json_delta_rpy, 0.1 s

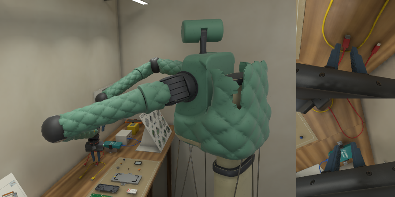R 727 201 204, 13 4 -99, 94 32 14, 24. L 662 302 39, 9 -11 -99, 76 64 0, 24. Base. Camera -624 1185 791, 66 -72 -23, -74 -67 -3

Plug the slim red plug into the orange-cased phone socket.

{"left": {"position": {"x": 0.5, "y": 0.0, "z": -7.2}}}
